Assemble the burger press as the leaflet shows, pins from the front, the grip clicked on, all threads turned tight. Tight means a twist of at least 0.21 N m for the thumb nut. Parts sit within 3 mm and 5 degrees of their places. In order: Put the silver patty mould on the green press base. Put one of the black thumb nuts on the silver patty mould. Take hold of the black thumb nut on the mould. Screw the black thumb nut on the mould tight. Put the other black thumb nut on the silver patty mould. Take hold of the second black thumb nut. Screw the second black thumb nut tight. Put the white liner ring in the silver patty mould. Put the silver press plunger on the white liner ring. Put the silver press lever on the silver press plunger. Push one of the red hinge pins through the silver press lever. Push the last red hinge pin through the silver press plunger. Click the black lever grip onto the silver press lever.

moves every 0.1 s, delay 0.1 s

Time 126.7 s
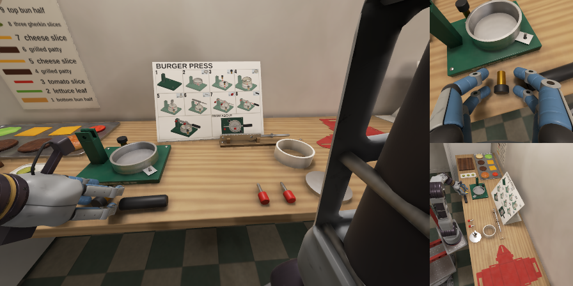C531 R437567305504575566597512481042t518471647i518529647m482529647r482471647e518475261 E479531

Rt500505500i500496500m500496500r500504500
Rt500508500i500492500m500493500r500508500
Ri500490500m500490500r500510500
Rt500506500i500494500m500495500r500506500
Rt500505500i500494500m500495500r500506500
Rt500503499i500496499m500496499r500505499
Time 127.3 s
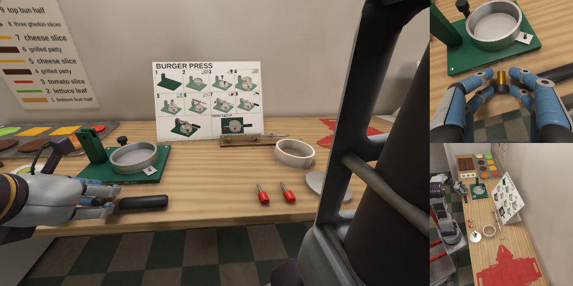C531 R437567305504575566597512481024t518481647i518520647m482521647r482479647e518475261 E479531

Rt500508496i500488495m500487495r500514495
Rt500512494i500481491m500479491r500521490
Rt500510496i500485494m500480493r500520492
Rt500504498i500493497m500481493r500519492
Rt500499501i500501501m500485495r500514495
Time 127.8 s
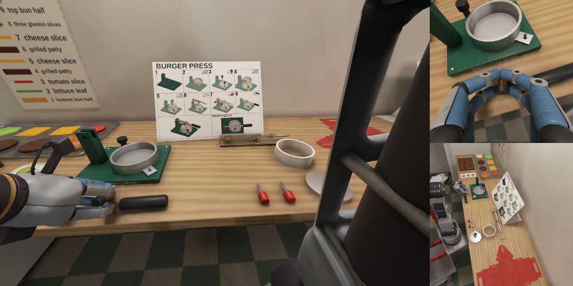C531 R437567305504575566597512481000t518492642i518504641m482520646r482482646e518475261 E479531

Rt500492503i500511504m500496499r500504499
hold
R500498500t500498501i500504502m500491497r500509497
R500493500t500506498i500493497m500484494r500515494
R500487500t500511496i500485494m500478491r500522491
